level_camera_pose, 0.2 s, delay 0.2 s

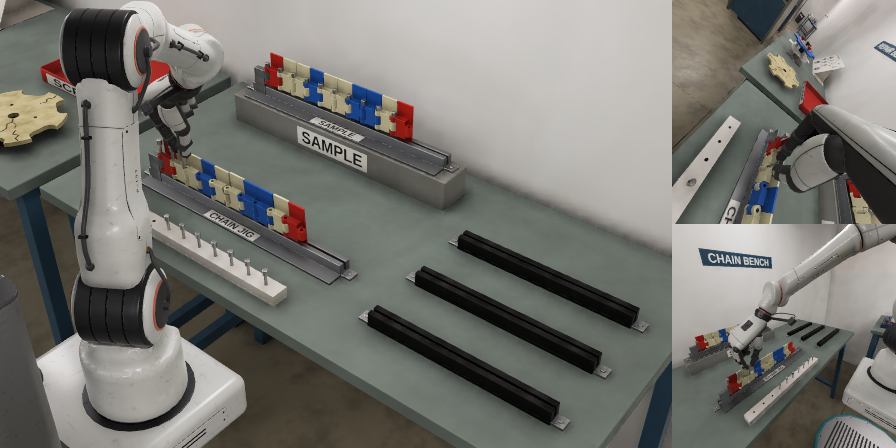R -329 957 1557, 13 98 13, -68 0 73, 0, tips 21 50 177, 23 77 179, 9 64 89, -14 61 79, -31 59 72. Base. Camera 1097, -1 60 80, 100 2 0
R418739639513598513432500573000t500500500i500500500m500500500r500500500l500500500 B500500500

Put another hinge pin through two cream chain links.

R419739641514598513432500573000t501508498i502491497l501500500
